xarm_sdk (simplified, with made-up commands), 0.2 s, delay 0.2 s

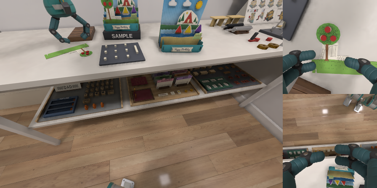R 436 -215 275, 0 0 -100, -48 88 0, 17, tips 0 -18 129, 12 16 131, -12 16 131. L 522 439 49, 1 0 -100, -87 50 0, 49, tips 0 34 131, 12 -32 130, -12 -32 130. Base. Head 18 50. Camera 181 24 219, 61 20 -77, 31 -95 0
right.set_servo_cartesian([435.6, -215.3, 275.2, -179.8, -0.1, -151.5])
right.set_gripper_position(111)
right.move_thumb(0.0, -17.5, 129.3)
right.move_index(11.5, 16.1, 131.0)
right.move_middle(-11.5, 16.2, 130.5)
left.set_servo_cartesian([521.7, 438.9, 48.6, -179.8, 0.3, -120.1])
left.set_gripper_position(331)
left.move_thumb(0.0, 34.2, 130.8)
left.move_index(11.5, -31.9, 130.3)
left.move_middle(-11.5, -31.9, 130.2)
base.move(0.0, 0.0, 0.0)
head.move(18.2, 50.1)

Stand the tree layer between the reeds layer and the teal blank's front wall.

right.set_servo_cartesian([435.7, -215.3, 275.3, -179.8, -0.1, -151.5])
right.move_thumb(0.0, -17.0, 130.1)
right.move_index(11.5, 16.5, 131.3)
right.move_middle(-11.5, 16.0, 130.4)
left.set_servo_cartesian([521.7, 439.1, 14.1, -179.5, 0.0, -120.1])
left.set_gripper_position(323)
left.move_thumb(0.0, 32.9, 130.2)
left.move_index(11.5, -32.0, 131.2)
left.move_middle(-11.5, -31.9, 131.2)
base.move(0.1, 0.0, 0.0)
